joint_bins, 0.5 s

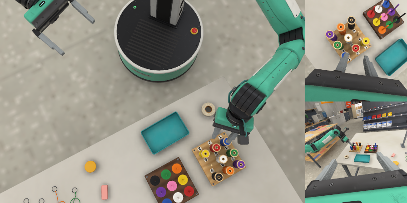R joints 48 33 -28 121 -95 61 -9, 543 -39 348, 26 93 -26, 96 -28 -3, 110. L joints 26 57 -13 108 -128 91 28, 599 471 122, 43 5 -90, 12 -99 1, 41. Torso joints 602. Camera 764 284 998, -20 -8 -98, -40 92 0

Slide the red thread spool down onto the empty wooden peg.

128 128 128 128 128 128 128 255 128 128 127 127 128 128 127 95 128
